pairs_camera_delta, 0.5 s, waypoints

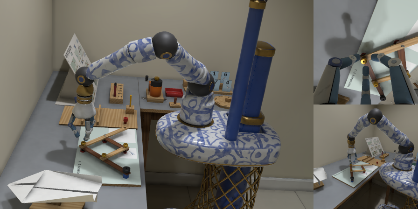R -292 121 1597, -10 90 43, 99 10 1, 31, tips 0 -24 147, 20 12 147, -20 12 146. Base. Camera 862, 10 -91 -40

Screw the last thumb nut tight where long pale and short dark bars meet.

position x=-38 y=-84 z=+162 rotation rx=+14.5 ry=+7.0 rz=-8.6 grip=+1 thumb thumb_x=+0 thumb_y=-1 thumb_z=-1 index index_x=+0 index_y=+0 index_z=+0 middle middle_x=+0 middle_y=+0 middle_z=+1 | base forward=+0 left=+0 turn_left=+0.0
